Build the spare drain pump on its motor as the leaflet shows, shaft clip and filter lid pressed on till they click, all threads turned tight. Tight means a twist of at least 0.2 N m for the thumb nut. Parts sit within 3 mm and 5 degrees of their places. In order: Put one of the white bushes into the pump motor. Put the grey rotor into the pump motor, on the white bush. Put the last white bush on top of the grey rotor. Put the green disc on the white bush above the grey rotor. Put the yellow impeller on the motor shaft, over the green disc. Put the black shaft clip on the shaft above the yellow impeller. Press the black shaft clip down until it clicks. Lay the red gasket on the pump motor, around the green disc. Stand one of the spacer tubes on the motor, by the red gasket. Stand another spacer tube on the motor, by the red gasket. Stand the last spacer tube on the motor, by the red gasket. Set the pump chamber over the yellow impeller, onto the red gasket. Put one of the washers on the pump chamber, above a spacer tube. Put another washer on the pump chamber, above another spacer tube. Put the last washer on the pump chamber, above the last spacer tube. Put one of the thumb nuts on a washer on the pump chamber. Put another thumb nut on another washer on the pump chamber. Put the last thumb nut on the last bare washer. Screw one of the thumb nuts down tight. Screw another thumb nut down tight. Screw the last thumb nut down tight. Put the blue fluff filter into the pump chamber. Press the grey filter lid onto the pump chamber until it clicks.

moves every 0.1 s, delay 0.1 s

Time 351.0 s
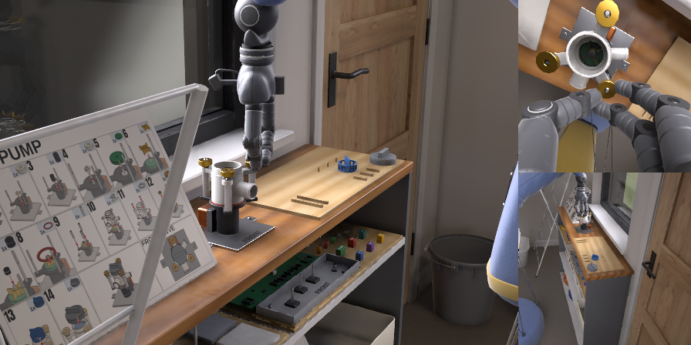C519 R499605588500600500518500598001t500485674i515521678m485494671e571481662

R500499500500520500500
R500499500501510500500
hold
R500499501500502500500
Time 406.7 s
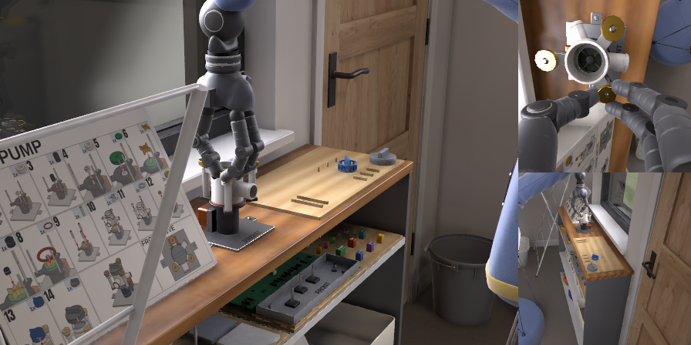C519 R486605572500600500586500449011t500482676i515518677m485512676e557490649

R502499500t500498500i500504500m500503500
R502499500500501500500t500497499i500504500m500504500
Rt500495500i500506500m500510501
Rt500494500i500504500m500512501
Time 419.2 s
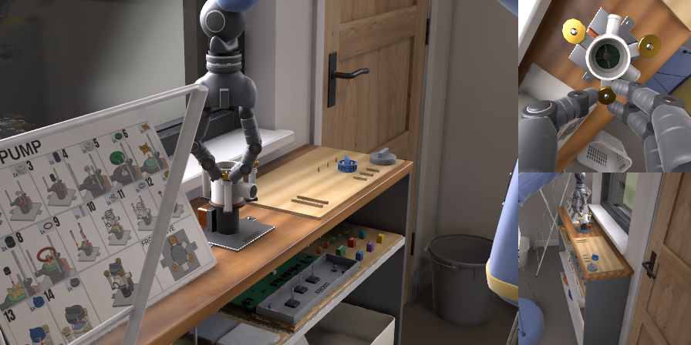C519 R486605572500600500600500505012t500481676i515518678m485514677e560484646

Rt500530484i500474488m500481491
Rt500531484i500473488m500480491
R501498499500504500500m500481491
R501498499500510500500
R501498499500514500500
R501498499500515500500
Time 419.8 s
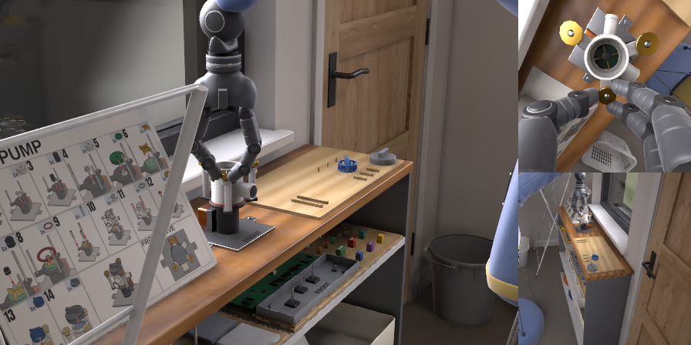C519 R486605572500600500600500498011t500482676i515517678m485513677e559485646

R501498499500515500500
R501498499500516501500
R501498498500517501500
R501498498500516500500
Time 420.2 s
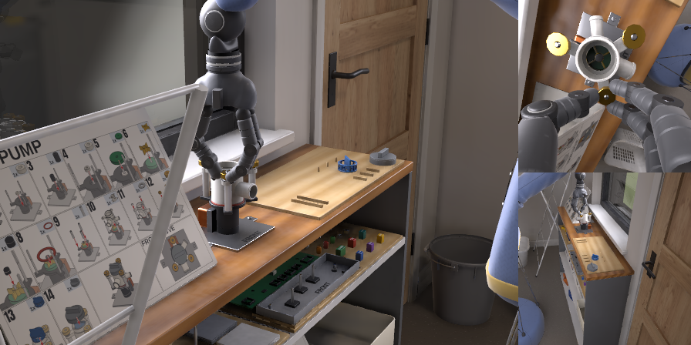C519 R486605572500600500597500475010t500482676i515515678m485514677e558487648

R501498498500516500500i500478489m500479490e497505501
R501498497500517500500
R501498497500513500500
R501498497500507500500
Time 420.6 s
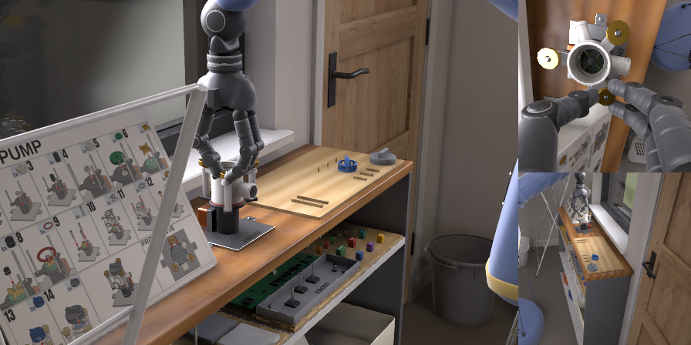C519 R486605572500600500588500453010t500482676i515513677m485516677e558489650

hold
Ri500480491m500476490
hold
Rt500516493i500490496m500487495
Rt500501500i500500499m500499500
Rt500499500i500502500m500501500
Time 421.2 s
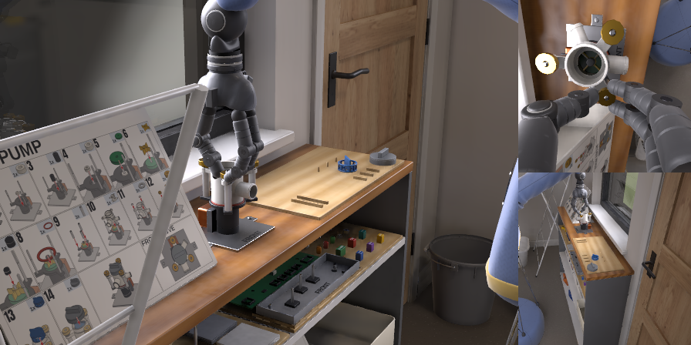C519 R486605573500600500586500449011t500481676i515513677m485517677e558490650

R500499497t500498500i500503500m500503500
Rt500498499i500504500m500504500
Rt500494499i500511500m500508500
Rt500493499i500513500
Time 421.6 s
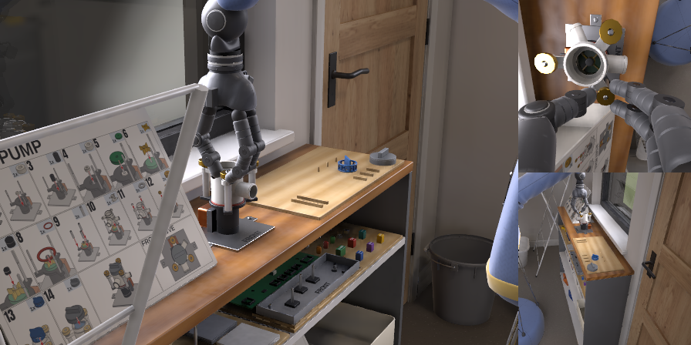C519 R486605572500600500586500448018t500477677i515516677m485520678e558490650

Rt500495500i500511500
Rt500499500i500504500
Ri500500501
R500497499
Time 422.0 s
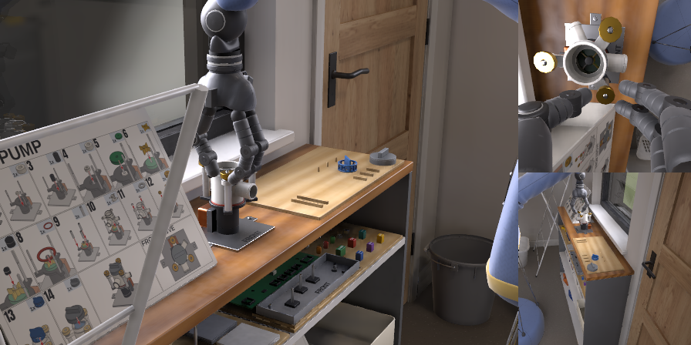C519 R486605572500600500585500448033t500471676i515529678m485526678e557490650

R500495499i500498500
R501492498
R501489498i500499500
R500487499
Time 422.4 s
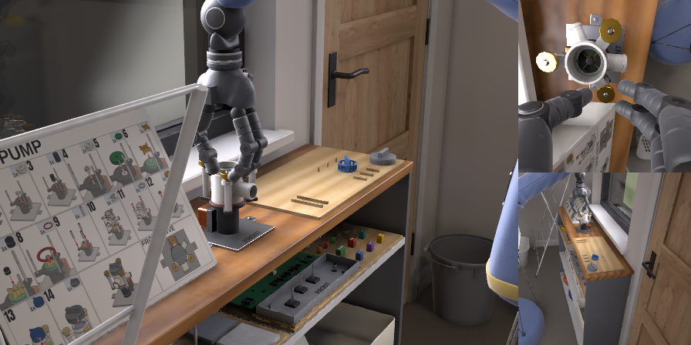C519 R486604572500600500585500448032t500472676i515527678m485526678e558489650

R500486499
R500489499
hold
hold
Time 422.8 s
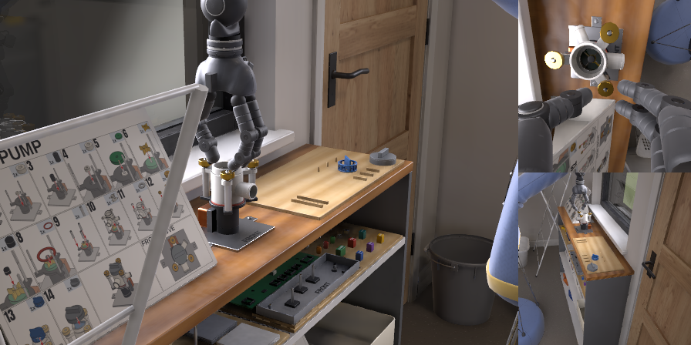C519 R486599572500600500585500448032t500472676i515527678m485526678e560486649

hold
R501503498500484500500i500498499
R501507498500467500500t500505499i500495499m500496499e501493492
R500509498500461500500t500501500i500498500m500499500
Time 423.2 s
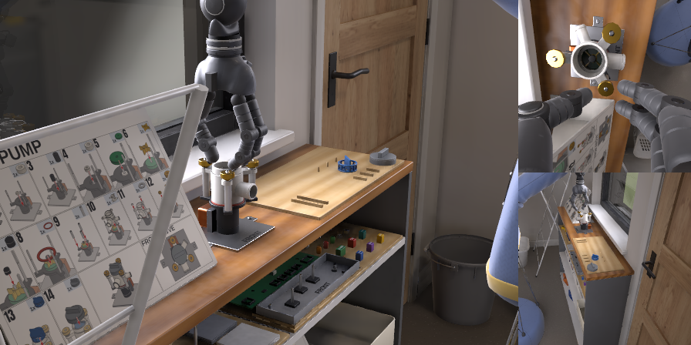C519 R486599572500600500590500456032t500472676i515526678m485526678e560486649

R500508498500463500500t500505499i500496499m500496499
R500507498500477500500t500498501i500502501m500501501
R501506499500492500500t500498501
R501505499
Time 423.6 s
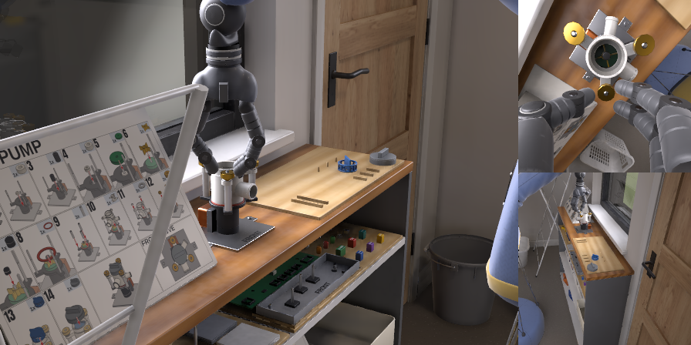C519 R486603572500600500600500503025t500475676i515523677m485524677e560483646

R500504499
R500502498i500501500
hold
hold
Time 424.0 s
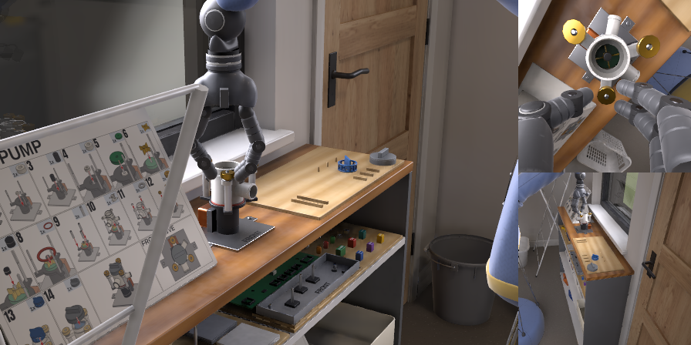C519 R486605572500600500600500505029t500473677i515525678m485525678e559484646

hold
Rt500505500i500494500m500495500
hold
Rt500505500i500494500m500495500
Rt500505500i500494500m500495500
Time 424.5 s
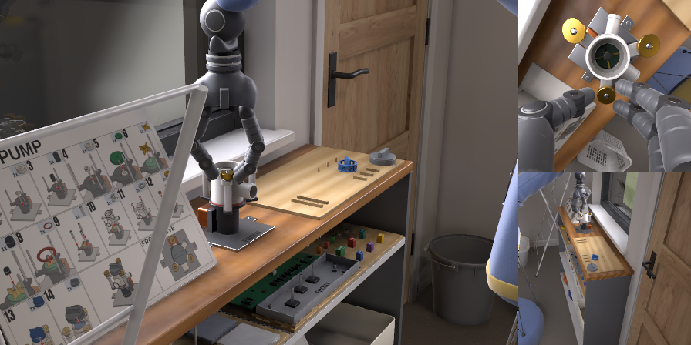C519 R486605572500600500600500505023t500477677i515522678m485522678e559484646

Rt500505500i500494500m500495500
Rt500500499i500499499m500495500
Rt500499500m500495500
Rt500508497i500492497m500496498
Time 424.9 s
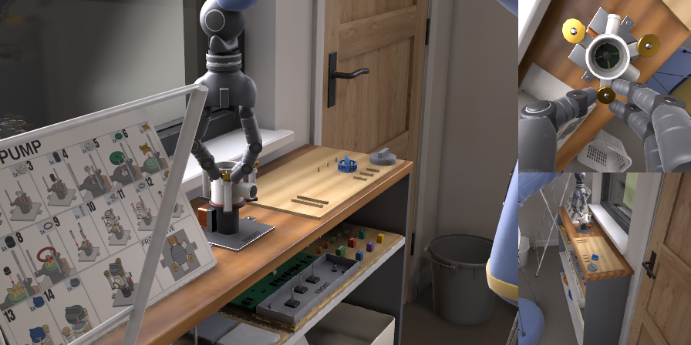C519 R486605572500600500600500505017t500478677i515519679m485517679e559484646

Rt500520493i500483495m500489495
Rt500525489i500479492m500484492
Rm500485494
Rt500526487i500476490m500484493
Rt500528486i500474489m500483493
Rt500524489i500478491m500487495
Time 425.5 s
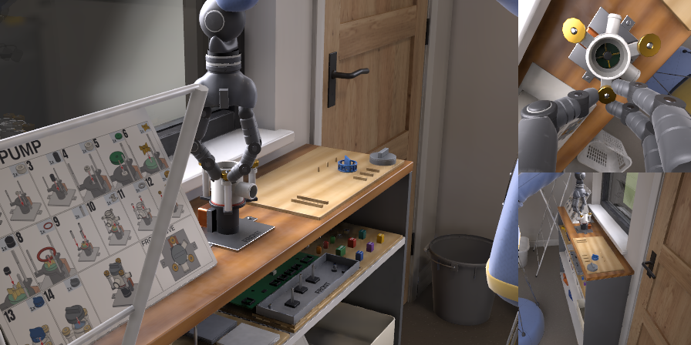C519 R486605571500600500600500504011t500481676i515518679m485512677e559484646

Rt500525488i500476490m500486494
Rt500528486i500474489m500484493
R501499500500503500500t500531483i500472487m500482491
R501499500500509501500
R501499500500513501500
R502498500500514500500t500531484
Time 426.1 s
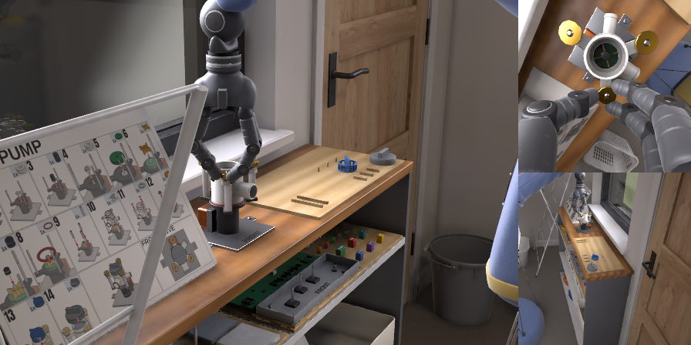C519 R486605571500600500600500496011t500482676i515518678m485512676e559485646

R501498500500514500500
R501498499500514500500
R501498499500511500500e499502501
hold
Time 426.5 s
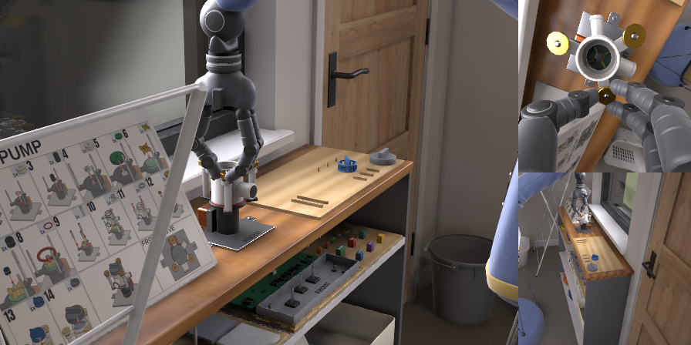C519 R486605572500600500597500476010t500482676i515516678m485513677e558487648

R501499498501502500500i500476489m500479491
hold
hold
Rt500516493i500487495m500489496
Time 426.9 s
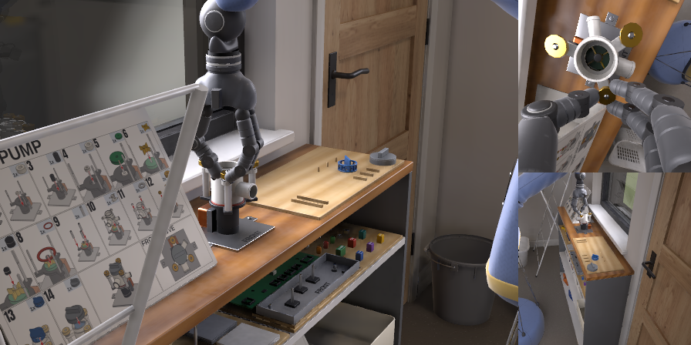C519 R486605572500600500597500474010t500482676i515516678m485514677e558487647

Rt500499500i500499500m500499500
Rt500499500i500501500m500501500
Rt500498500i500503500m500503500
Rt500498500i500504500m500504500
Rt500493499i500509499m500510500
R501499499t500492500i500510500m500510501
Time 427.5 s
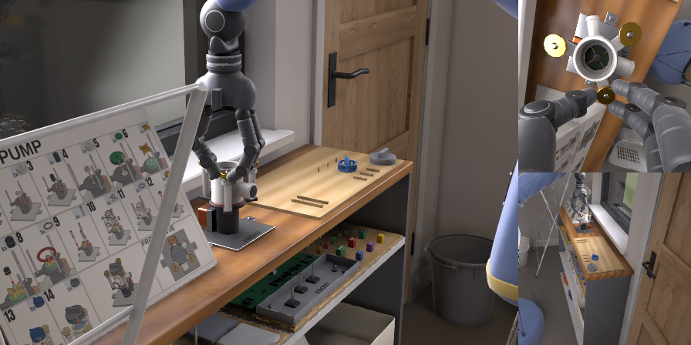C519 R486605572500600500596500474017t500478676i515519678m485517677e558487647

Rt500495500i500506500
hold
Rm500501500
R500497499
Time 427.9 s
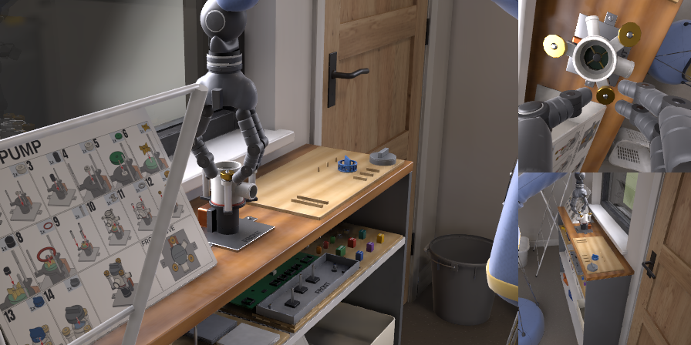C519 R486605572500600500596500473032t500472676i515527678m485526678e558487647

R500495499
R500492499
R501489499
R501487498
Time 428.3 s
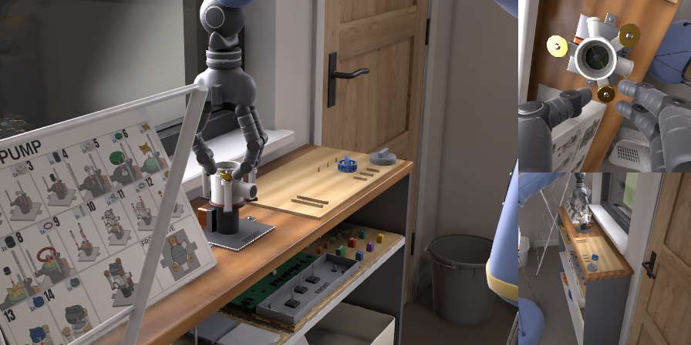C519 R486603572500600500596500473032t500472676i515527678m485526678e559486647

R501486498
R500489499
hold
hold
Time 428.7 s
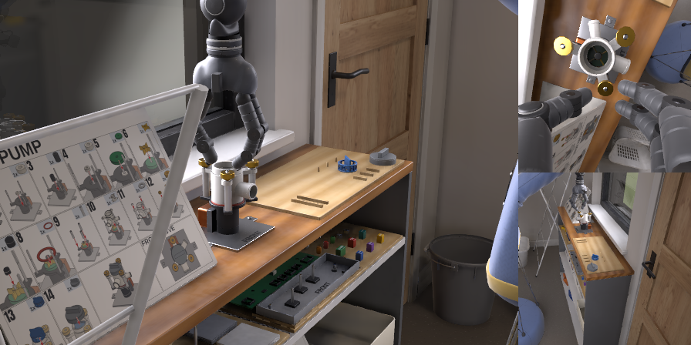C519 R486598572500600500596500474032t500472676i515527678m485526678e561483647

hold
Rt500497501i500503501m500504501
Rt500482506i500518505m500519505
Rt500463506i500538505m500538505
Rt500448501i500553500m500554500
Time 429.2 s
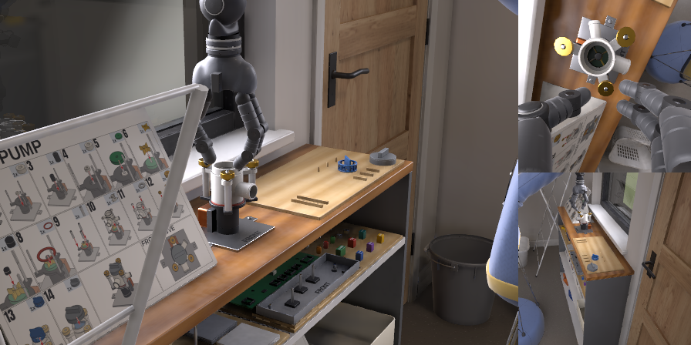C519 R486598572500600500596500473044t500466678i515532680m485532680e561483647

Rt500456495i500541496m500541496
Ri500527494m500527494
Rt500488495
Rt500495498
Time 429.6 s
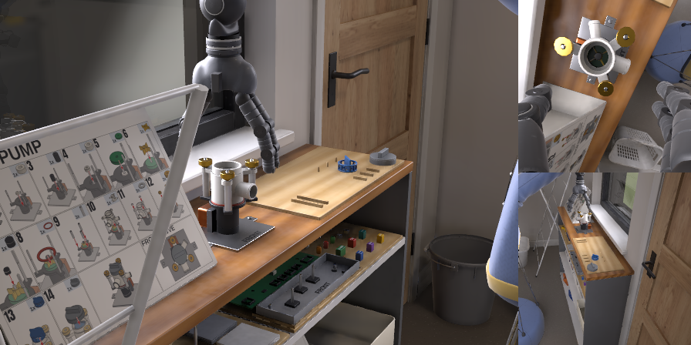C519 R486598572500600500596500473150t500412678i515585680m485585680e561483647

Rt500498499
R501494500t500509500i500492500m500492500
R503485502t500513500i500488500m500488500
R509482511t500512500i500489500m500489500
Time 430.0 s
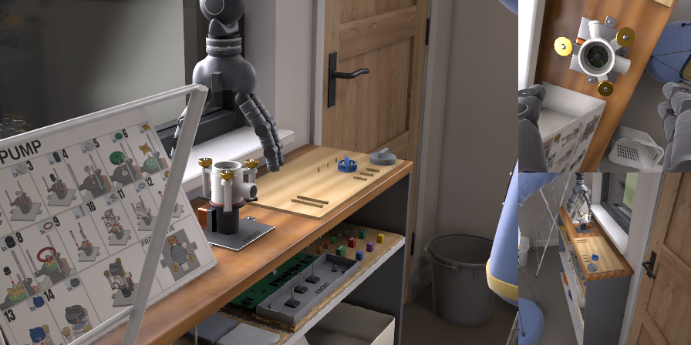C519 R486598572500600500596500473152t500411677i515588678m485588678e561483647

R517486525t500509500i500489500m500490500
R525496538500497500500t500507500i500489500m500489500
R530507546500492500500t500506500i500489500m500489500e529500542
R533516550500490499500t500506500i500489500m500489500e531503544
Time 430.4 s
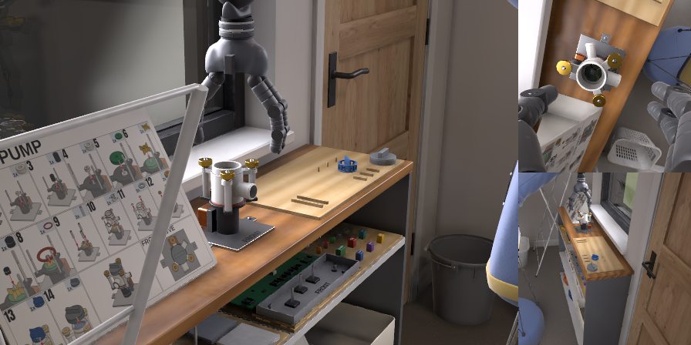C519 R492593582500600500597501475124t500425677i515572679m485572679e569480657

R534518550500491499500t500506500i500489500m500489500e531506544
R535518551500493499500t500507500i500489500m500489500e534508545
R535518551500493500500t500508500i500489500m500489500e535509543
R535519551500493499500t500509500i500489500m500489500e536510541
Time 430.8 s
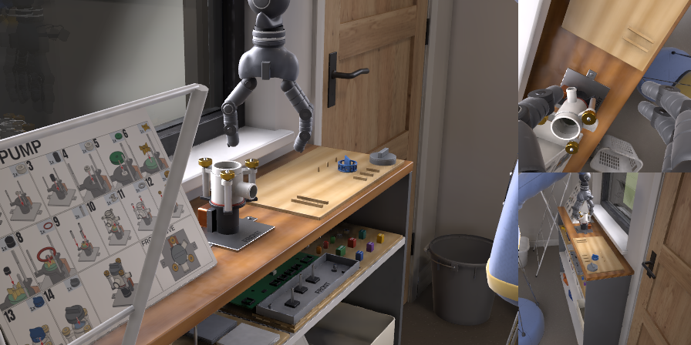C519 R507600605500600500599500488103t500433677i515558678m485558678e583481676

R534518552501493499500t500509500i500488495m500489496e537511539
R534518551501493499500t500509500i500488490m500488490e539513537
R535518552501493500500t500509499i500487483m500488484e542513536
R535518552501494500500t500509499i500489487m500489486e544513534
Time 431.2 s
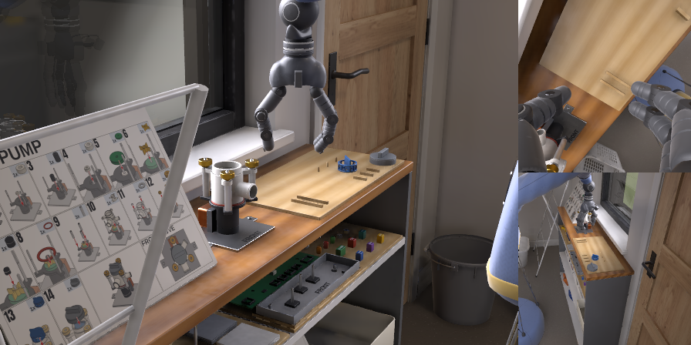C519 R521609628500600500600500499077t500444677i515542673m485543674e600486694

R535518552500494499500t500511491i500490492m500489492e544515532
R534518551500493499500t500512486i500490498m500490497e544516529
R534518551501493500500t500512484i500488499m500489499e545517527
R533517549501493500500t500511490i500495500m500494500e545518524
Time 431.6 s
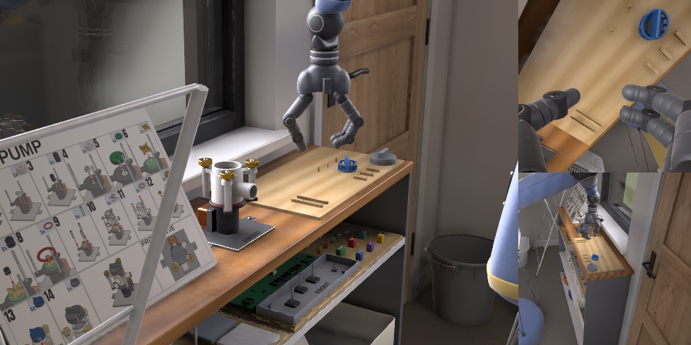C519 R536618651500600499600500509048t500458669i515529660m485529661e620492708

R531516545501494499500t500508496i500495500m500495500e541517521
R525512537501495499500t500506499m500496500e533514515
R517508525501497500500t500505500e523510510
R509504513501498500500t500506500
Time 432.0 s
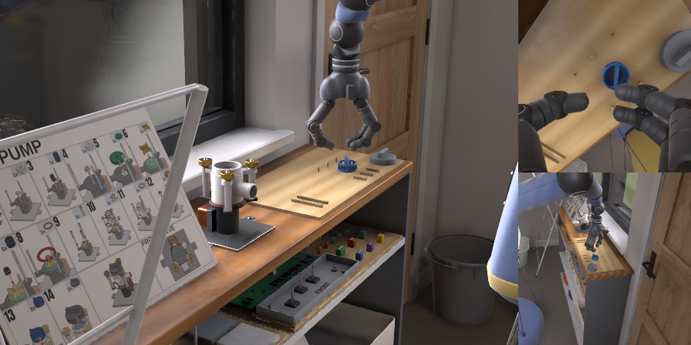C519 R548625671500600499598500519029t500470659i515521660m485521660e638498717

R504500504t500506500
Rt500505500
R500498499t500501499i500498499m500499499
Rt500503498i500496498m500496498
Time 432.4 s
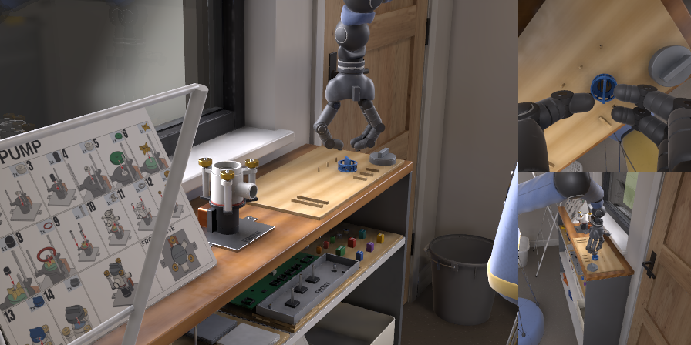C519 R551626675500600499598500520021t500477659i515520660m485520660e641500719

Rt500501500i500499500m500499500
R500499498t500503499i500498499m500498499
R500502498501498500500t500501501i500502501m500502501
R500505497501497500500t500500501
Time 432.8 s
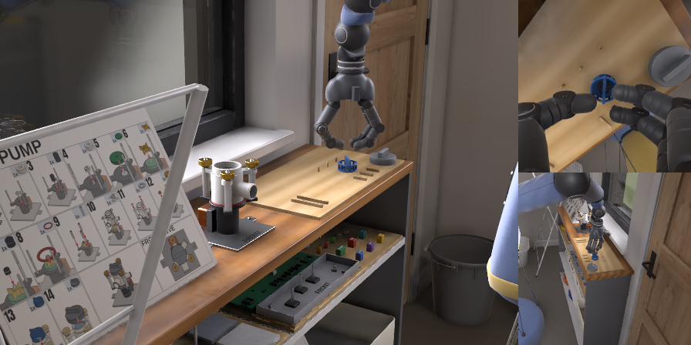C519 R551627675500600500598500521016t500479657i515517659m485517659e641500719

R500508497500498500500
R500509498
R500508499
R500506499
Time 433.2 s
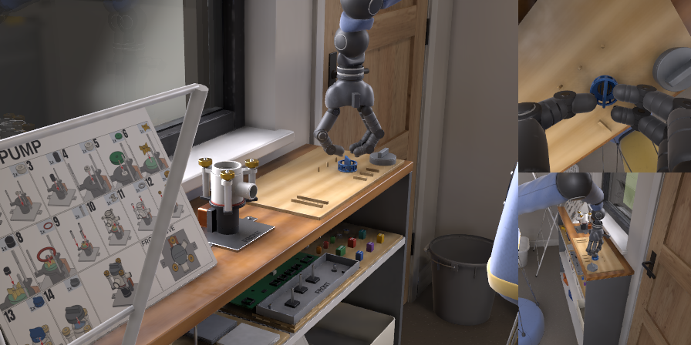C519 R551630675500600500597500523018t500479659i515519660m485519660e639501719

R501504499
R501502498
hold
hold
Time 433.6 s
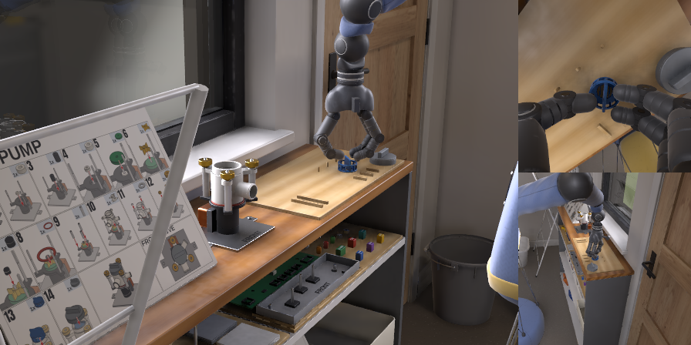C519 R551633675500600500597500523018t500479659i515519660m485519660e639503720

hold
Rt500505500i500495500m500495500
hold
Rt500505500i500495500m500495500
Rt500504500i500495500m500495500
Rt500503500i500495500m500495500
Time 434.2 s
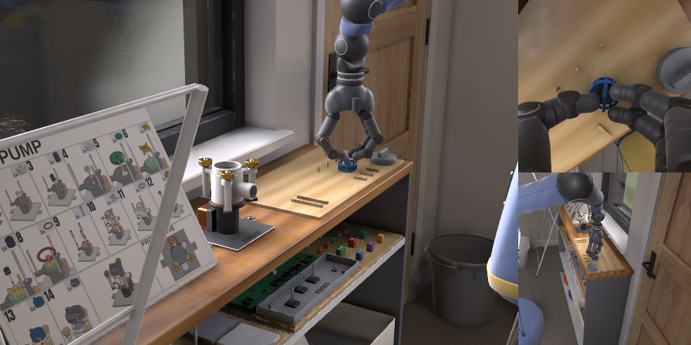C519 R551633675500600500597500523008t500484659i515515660m485515660e639503720

Rt500503500i500495500m500495500
Rt500504500i500495500m500495500
Rt500504500
R500498499t500501500
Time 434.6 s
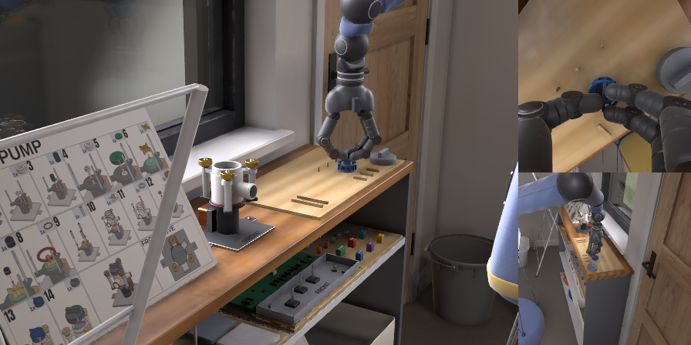C519 R551633675500600500597500523000t500488659i515509660m485509660e639503720

R500497499t500501499i500499499m500499499
R500495499t500502497i500498498m500498498
R500492499
R500490498t500504498i500497499m500497499
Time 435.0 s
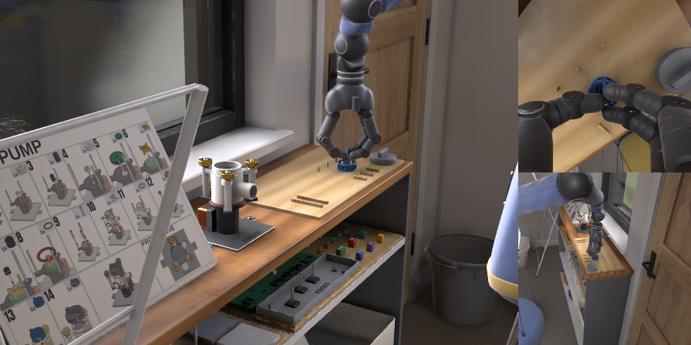C519 R551632675500600500597500523000t500488659i515508660m485508660e639503720

R500489498
R500489499
R500490499
R500492499i500497498m500497498
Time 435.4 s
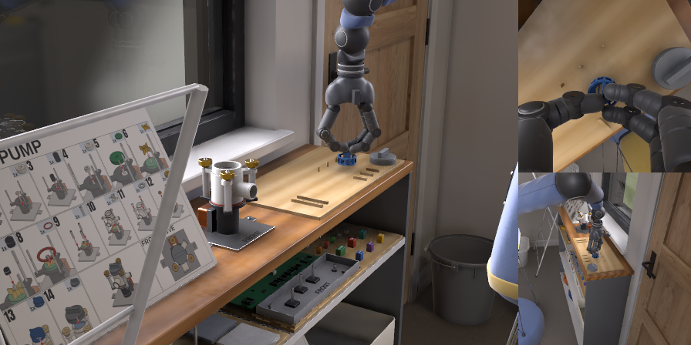C519 R551628675500600500597500523000t500489659i515508660m485508660e640501719

Re501497499
hold
hold
hold
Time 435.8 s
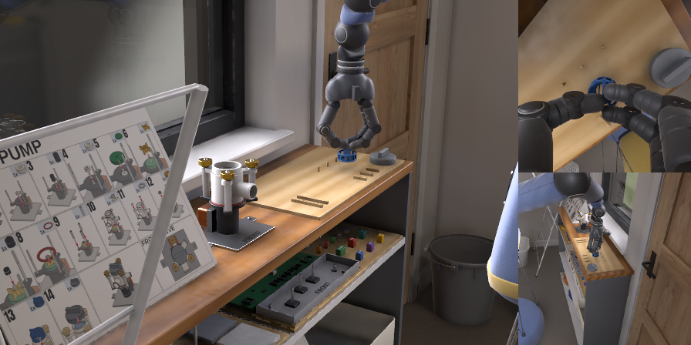C519 R551626675500600500597500523000t500489659i515508660m485508660e641499719

R495496491500502500500
R488492481500504500500
R479488469500507500500
R472485460500509500500e464489484
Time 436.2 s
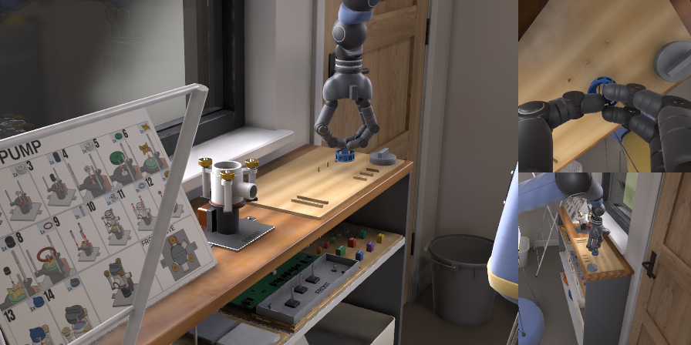C519 R548625672500600500598500520000t500489659i515508660m485508660e637498717

R467482454500511500500e457486479
R464480450500512500500e454487477
R463480449500513500500e454489475
R464481449500512501500e456491474
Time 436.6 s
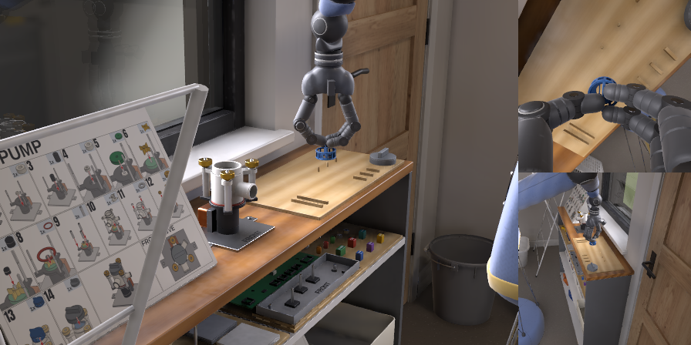C519 R535618653500600500600500504000t500489659i515508660m485508660e619492708

R464481449500512501500e458492473
R464480448499512501500e458492470
R464481448499512500500e459494468
R463480449500512500500e460495467
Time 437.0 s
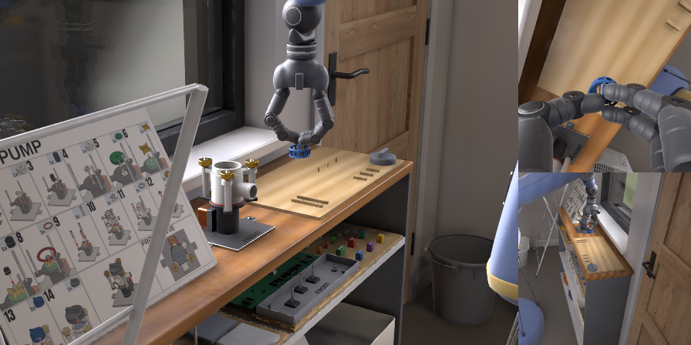C519 R519610631500600500599500486000t500488659i515508660m485508660e599487694

R464481449500513501500e461496465
R464480449500513501500e463496464
R465481451500512501500e465497464
R467483453500512501500e467499464
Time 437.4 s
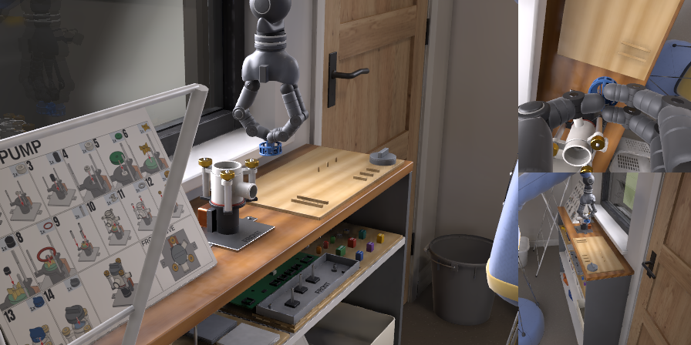C519 R504602609500600501594500467000t500488659i515508660m485508660e582483677

R473487462500513501500e474501470
R479490469499513500500e479503476
R482494473499508500500
R483498475
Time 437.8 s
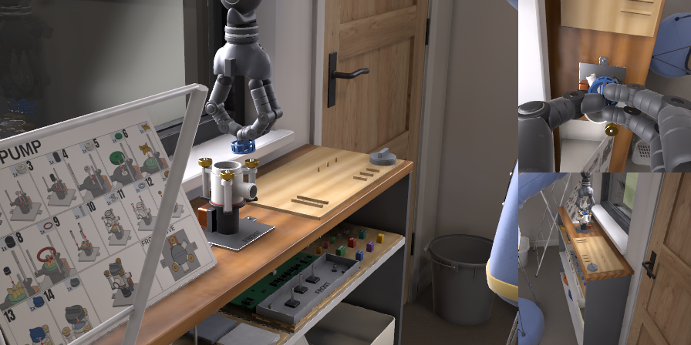C519 R492596592501600500587500450000t500488659i515508660m485508660e571483663

R486505480
R491510486500500501500
R497508493
hold
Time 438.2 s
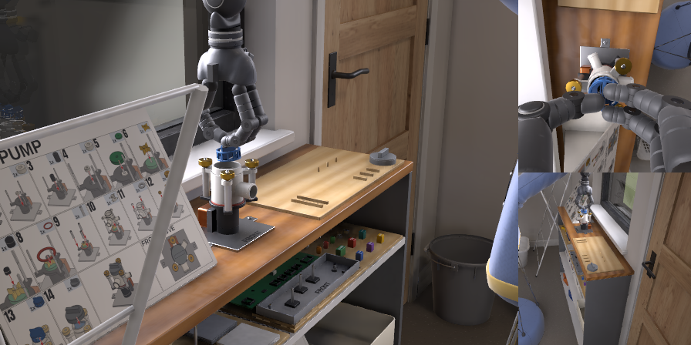C519 R486598584501600500585499448000t500488659i515508660m485508660e564485656

R501498499
hold
hold
R500501498503500501500
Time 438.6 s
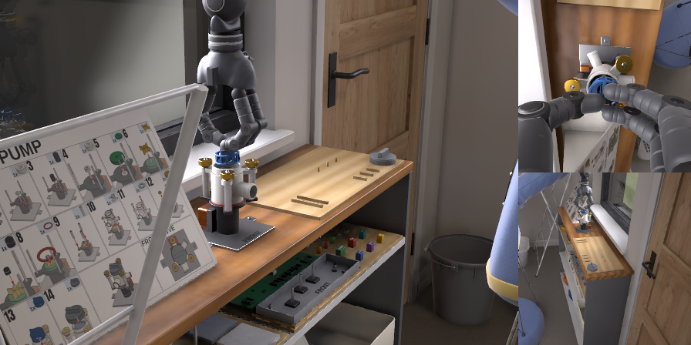C519 R486598584500600500585500448000t500488659i515508660m485508660e564485656

R500503498505500502500
R500503497504500501500
R500503498
R500504499
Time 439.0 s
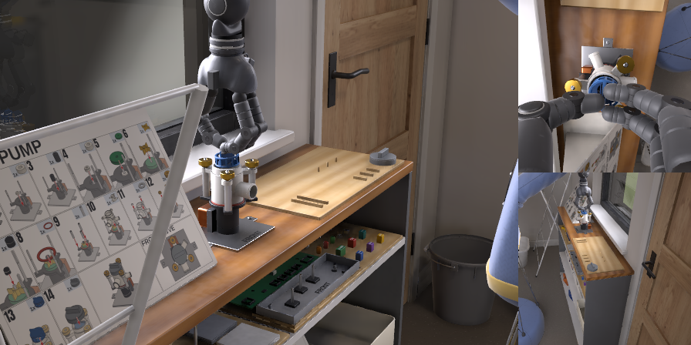C519 R486600583498600504585504448000t500488659i515508660m485508660e563484653

R500505499
R500506499
R501507498
R501508498
